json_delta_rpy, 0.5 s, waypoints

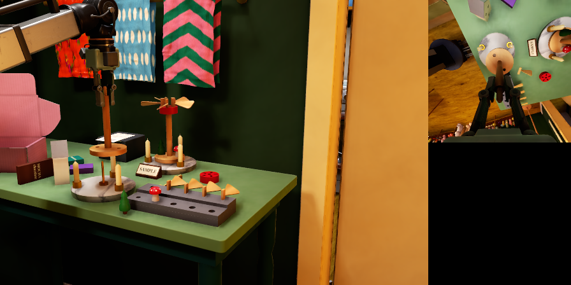R 738 -76 256, 0 -1 -100, 96 -27 0, 17. Base. Camera -168 -880 426, 86 45 -24, 47 -88 0

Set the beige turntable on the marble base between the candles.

{"arm": {"position": {"x": -8.3, "y": 15.1, "z": -17.8}, "rotation": {"roll": 0.2, "pitch": 0.1, "yaw": 1.6}, "grip": 0.11}, "base": {"forward": -0.2, "left": 0.1, "turn_left": 0.0}}
